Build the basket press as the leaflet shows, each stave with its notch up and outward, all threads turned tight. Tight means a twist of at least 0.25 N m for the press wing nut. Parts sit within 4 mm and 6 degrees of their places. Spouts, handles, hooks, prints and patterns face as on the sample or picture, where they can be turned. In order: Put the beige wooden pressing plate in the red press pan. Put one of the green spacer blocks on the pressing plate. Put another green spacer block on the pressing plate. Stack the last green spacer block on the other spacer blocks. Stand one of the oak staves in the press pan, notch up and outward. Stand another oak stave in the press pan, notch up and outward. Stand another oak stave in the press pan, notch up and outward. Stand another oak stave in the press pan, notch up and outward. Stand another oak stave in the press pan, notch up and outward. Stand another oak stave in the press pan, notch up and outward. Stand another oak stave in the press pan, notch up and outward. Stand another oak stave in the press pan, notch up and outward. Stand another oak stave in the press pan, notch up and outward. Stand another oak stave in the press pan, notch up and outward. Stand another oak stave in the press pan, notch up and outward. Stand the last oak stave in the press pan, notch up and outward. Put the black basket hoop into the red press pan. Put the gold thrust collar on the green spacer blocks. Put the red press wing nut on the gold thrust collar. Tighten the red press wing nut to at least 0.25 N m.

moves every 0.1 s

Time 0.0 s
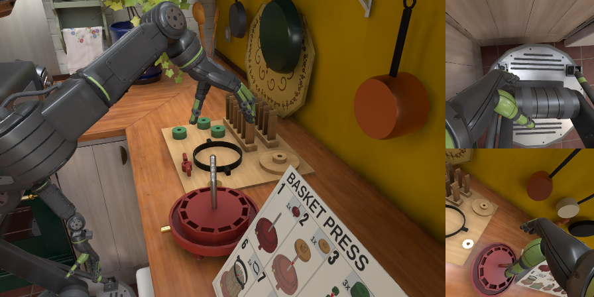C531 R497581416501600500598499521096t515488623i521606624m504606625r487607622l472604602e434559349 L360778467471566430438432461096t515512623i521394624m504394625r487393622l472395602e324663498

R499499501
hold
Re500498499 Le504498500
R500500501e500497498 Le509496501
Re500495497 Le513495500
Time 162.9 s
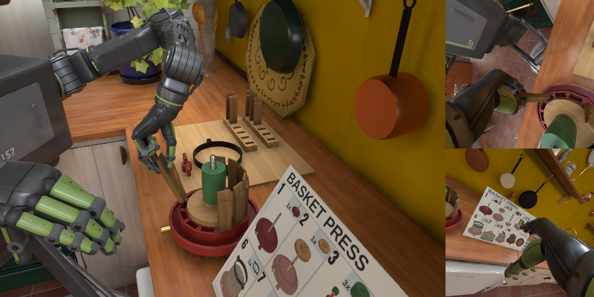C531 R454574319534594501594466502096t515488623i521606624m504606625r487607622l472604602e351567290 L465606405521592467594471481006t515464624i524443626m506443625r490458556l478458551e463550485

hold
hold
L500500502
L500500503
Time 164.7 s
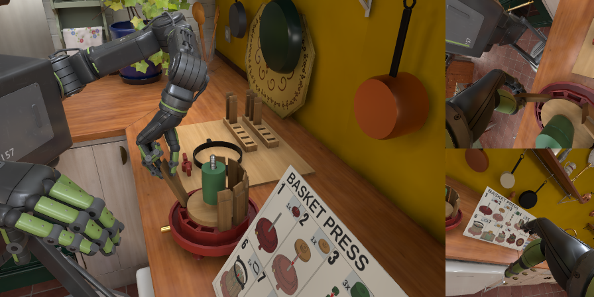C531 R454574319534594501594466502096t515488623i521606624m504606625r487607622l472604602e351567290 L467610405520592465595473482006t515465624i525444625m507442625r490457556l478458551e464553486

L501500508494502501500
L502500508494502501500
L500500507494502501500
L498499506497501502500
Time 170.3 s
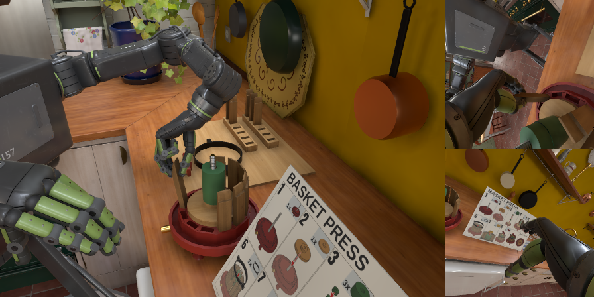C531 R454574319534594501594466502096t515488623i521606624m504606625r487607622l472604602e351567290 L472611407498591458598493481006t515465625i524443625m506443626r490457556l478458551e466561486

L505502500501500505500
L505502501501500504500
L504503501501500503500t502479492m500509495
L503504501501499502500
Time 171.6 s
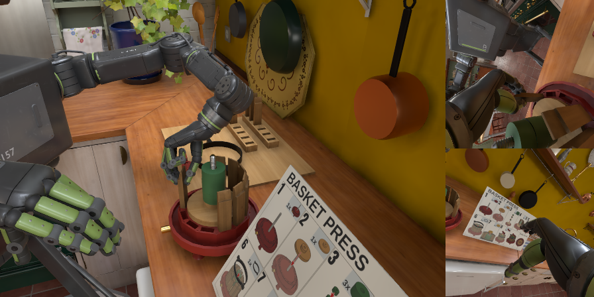C531 R454574319534594501594466502096t515488623i521606624m504606625r487607622l472604602e351567290 L474616406492591460598501481007t515465625i524443625m506442625r490457556l478458551e467565482

Lt501489496i499506498m499504498
Lt499500500i500501500m500501500
Lt500502500i500498500m500498500
Lt500504500i500496500m500496500
Lt501506500i500492500m500492500r500501502l500501501
Lm500494500r500502504l501503503
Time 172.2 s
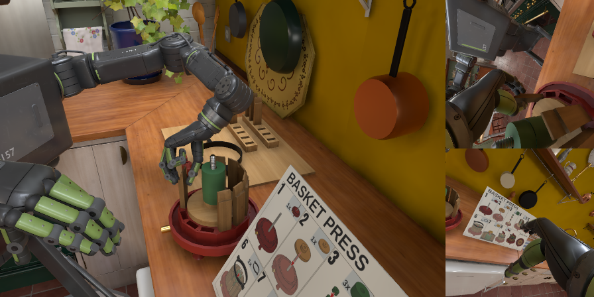C531 R454574319534594501594466502096t515488623i521606624m504606625r487607622l472604602e351567290 L474616407492591460598501481019t515471625i524437626m507436625r490458557l478459551e467565482

Lt500502500i500496500m500497500r500501503l501502505
Lr500501506
Ll500500502
Lr500501505l500500502
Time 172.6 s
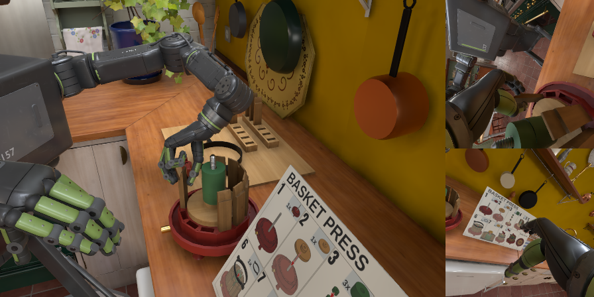C531 R454574319534594501594466502096t515488623i521606624m504606625r487607622l472604602e351567290 L474616407491591460598501481022t515472625i524435626m507435625r490459564l479461556e467565482

L499494501r500500502
L499486501r500500502l500500502
L502476506
L506468514500499500500l500500502e496486508
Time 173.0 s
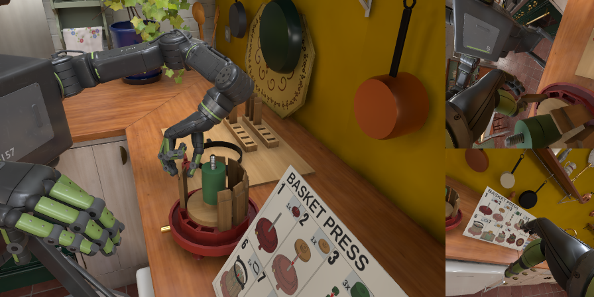C531 R454574319534594501594466502096t515488623i521606624m504606625r487607622l472604602e351567290 L475609408492591460598501481022t515472625i524435626m507435625r490460566l478461558e467563483

L512471528500493500500e494487523
L519483545500485501500l501500501e490494543
L524494556500477501500e487502554
L525499558500473501500e482505556
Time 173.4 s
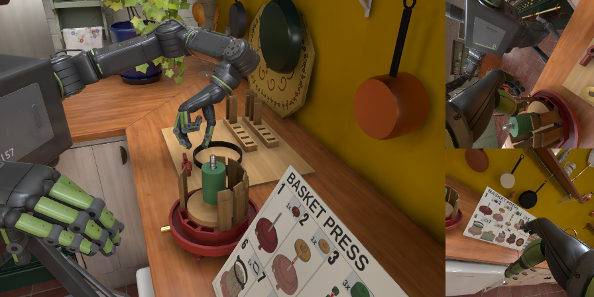C531 R454574319534594501594466502096t515488623i521606624m504606625r487607622l472604602e351567290 L482603424499591459600502502022t515472625i524435626m507435625r490460566l479461559e462560499

L524501556500471500500e479507553
L523502554500470500500e476508549
L523503553500470500500e475510544
L524503553500471500500e473509539
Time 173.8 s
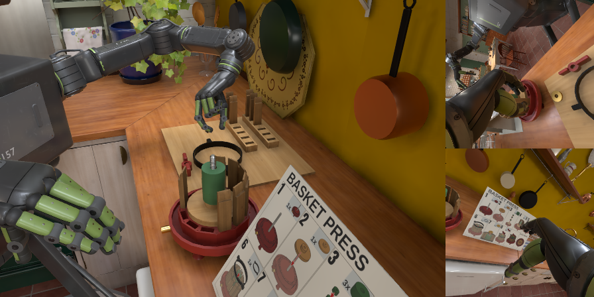C531 R454573320534594501594466502096t515488623i521606624m504606625r487607622l472604602e351567290 L494604451519591463587502549022t515472625i524435626m507435625r490460566l479461559e451563521

L524502553499471500500e473507534
L524502554499470500500
L524502554500470500500
L524502553500471500500
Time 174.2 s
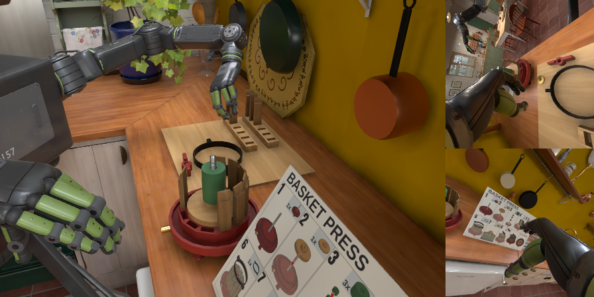C531 R454573320534594501594466502096t515488623i521606624m504606625r487607622l472604602e351567290 L504605475533591474557503582022t515472625i524435626m507435625r490460566l479461559e439568534

L524502552500471500500
L524503552500470500500
L525502552500470500500
L525502552500470499500
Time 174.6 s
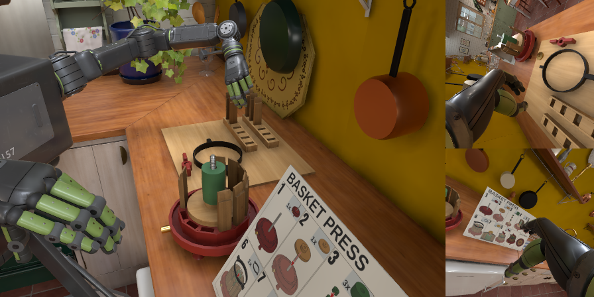C531 R454573320534594501594466502096t515488623i521606624m504606625r487607622l472604602e351567290 L513607496540591487522504598022t515472625i524435626m507435625r490460566l479461559e431572540

L525502552500471499500
L525502552500471499500
L524503549500474500500e497498500
L522505545501481500500e505494496
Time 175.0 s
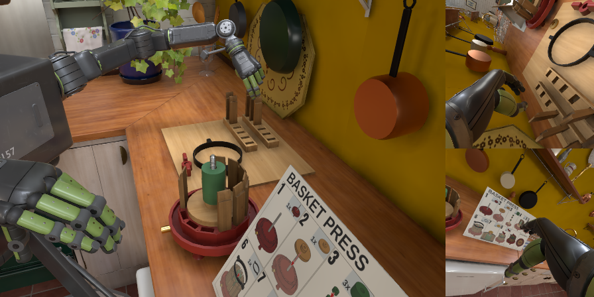C531 R454573320534594501594466502096t515488623i521606624m504606625r487607622l472604602e351567290 L523609519542591504480505598022t515472625i524435626m507435625r490460566l479461559e428573542

L517506535501489499500
L511509523
L505507512
L501503504
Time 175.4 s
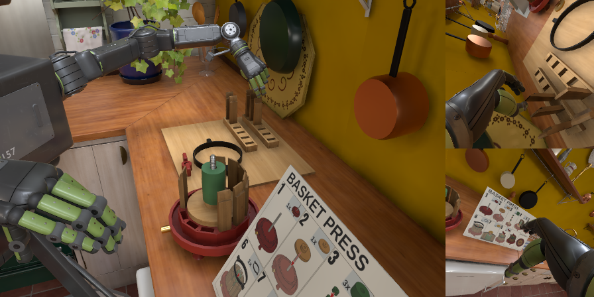C531 R455574320534594501594466502096t515488623i521606624m504606625r487607622l472604602e351567290 L529613531541591509470504595022t515472625i524435626m507435625r490460566l479461559e431572539

hold
hold
hold
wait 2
L498498498
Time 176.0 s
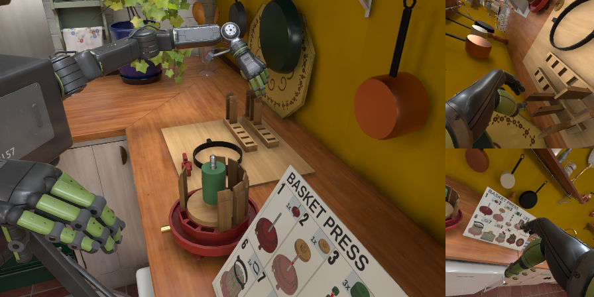C531 R454573320534594501594466502096t515488623i521606624m504606625r487607622l472604602e351567290 L529613531542590509470504595022t515472625i524435626m507435625r490460566l479461559e432572539

L498497497
hold
hold
L498500500
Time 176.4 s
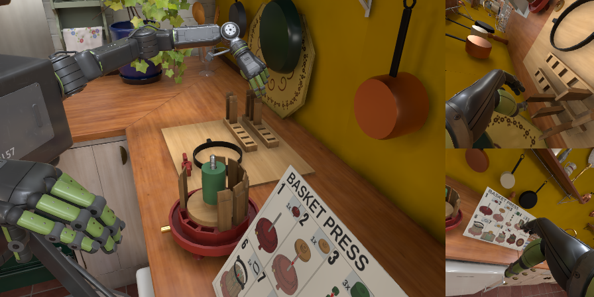C531 R454573320534594501594466502096t515488623i521606624m504606625r487607622l472604602e351567290 L529612530542590509471504595022t515472625i524435626m507435625r490460566l479461559e431572540

L499506500
L499513499
L499518499
L498520500
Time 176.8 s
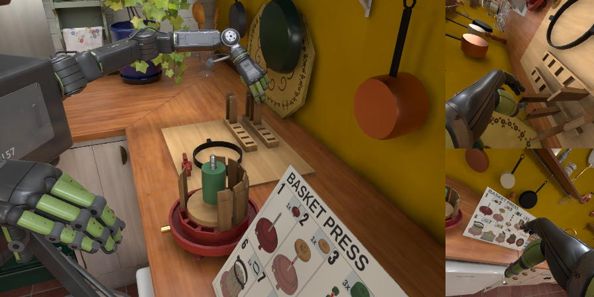C531 R454573320534594501594466502096t515488623i521606624m504606625r487607622l472604602e351567290 L529619530542590509470504595022t515472625i524435626m507435625r490460566l479461559e431573540

L498517500
L499512500
L499506500
hold
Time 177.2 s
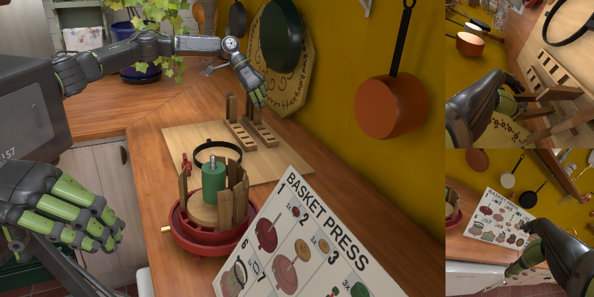C531 R454573320534594501594466502096t515488623i521606624m504606625r487607622l472604602e351567290 L529624531542591509471504595022t515472625i524435626m507435625r490460566l479461559e431575540

hold
hold
hold
Lt500494500i500506500m500505500
hold
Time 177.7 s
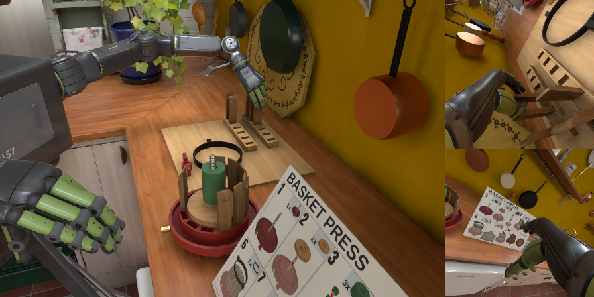C531 R454573320534594501594466502096t515488623i521606624m504606625r487607622l472604602e351567290 L529624531542590509471504595016t515469625i524438626m507438625r490460566l479461559e431575540

Lt500494500i500506500m500505500
Lt500494500i499506500m500505500
Lt500494500i499506500m500505500
Lt500495498i499503499m500501499
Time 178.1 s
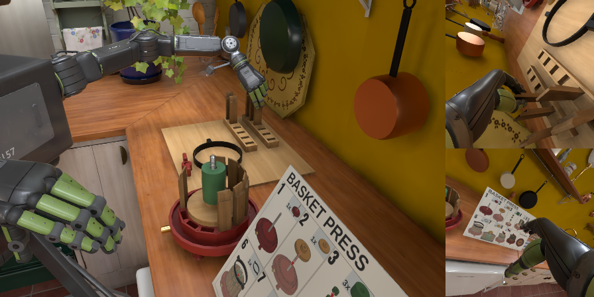C531 R454573320534594501594466502096t515488623i521606624m504606625r487607622l472604602e351567290 L529624531542590509471504595009t515466626i524442626m507442626r490460566l479461559e431575540

Lt501487495i499505497m499504497r500500498l500500499
Lt502480492i498508496m499507496r500500497l500500497
Lt503479492i498510496m499509496
Lr500500497l501499497
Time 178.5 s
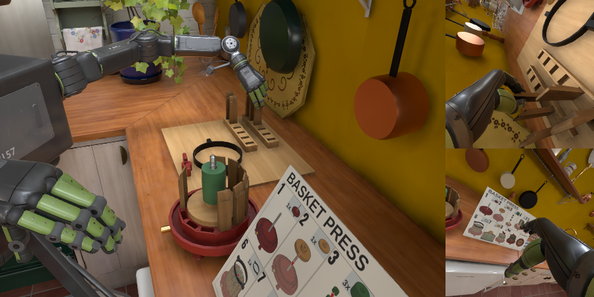C531 R454573320534594501594466502096t515488623i521606624m504606625r487607622l472604602e351567290 L529624531542590509471504595007t515464624i523442625m506441625r490460564l479461557e431575540

L498494499r500500497
L498486499r500500497l501499498
L498476497r500500497l500500498
L496468494
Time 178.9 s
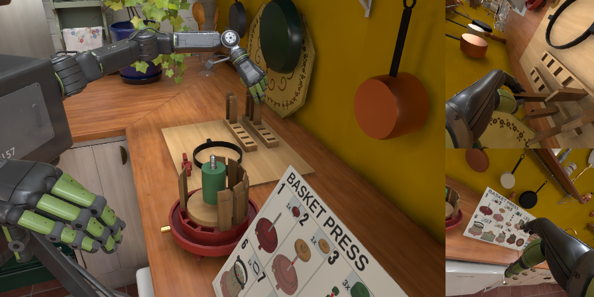C531 R454573320534594501594466502096t515488623i521606624m504606625r487607622l472604602e351567290 L529617530542590509471504595007t515464624i524442625m506441625r490460560l479460554e431574540

L491462484500501500500r500499497l500500498
L483461468501502501500
L476464454502503501500
L472470446502503502500i498511496r499499498l500499499
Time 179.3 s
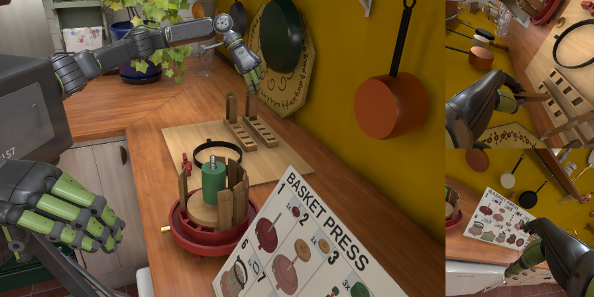C531 R454573320534594500594466502096t515488623i521606624m504606625r487607622l472604602e351567290 L523604518541591509473502596007t515463624i524442625m506441625r491459558l479460552e427573542

L470476443502504502500
L470481442503505503500e499494499
L470484441503505503500e504491497
L470484441503505502500e508488494
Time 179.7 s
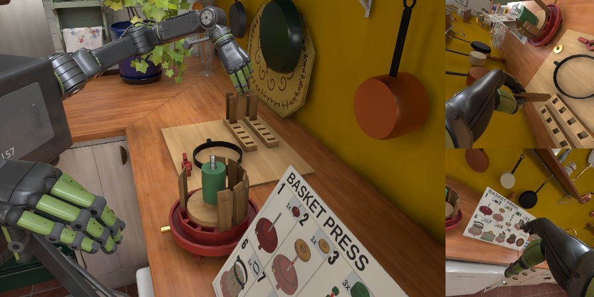C531 R455573320534594501594466502096t515488623i521606624m504606625r487607622l472604602e351567290 L510595489538592511480497598007t515464624i523442625m506441625r490458556l478459551e427571542

L469484441503505502500e511484491
L469484441502505502500e515481487
L469484441502505503500
L469484442503505503500
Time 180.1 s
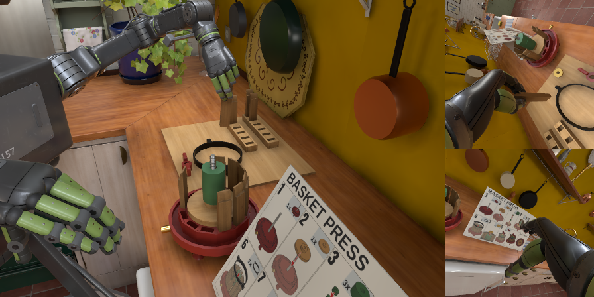C531 R454573320534594501594466502096t515488623i521606624m504606625r487607622l472604602e351567290 L500589467536592512486492599007t515464624i523442625m506441625r490458556l478459551e433563537

L469485442503505502500
L470485442503505501500
L470484442503505502500e520467465
L469484442503505502500e518465460
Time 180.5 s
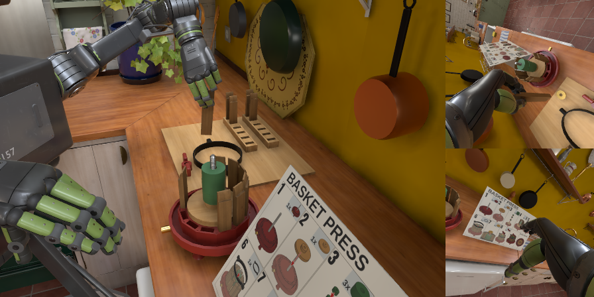C531 R454574320534594501594466502096t515488623i521606624m504606625r487607622l472604602e351567290 L487582438534593515494486599007t515464624i523442625m506441625r490458556l478459551e443551525

L469484442503505502500e517467456
L469484442503505501500e515469451
L469485443503505501500e511470448
L470485443503505501500e507473445
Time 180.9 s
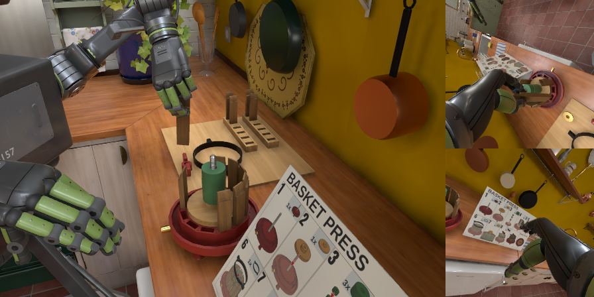C531 R454574319534594501594466502096t515488623i521606624m504606625r487607622l472604602e351567290 L475576412534592518502480598007t515464624i523442625m506441625r490458556l478459551e450537504

L470485443503505501500e503476442
L470485442503505501500e499479439
L476493442503505501500e499487438
L487506442503505501500e501498437
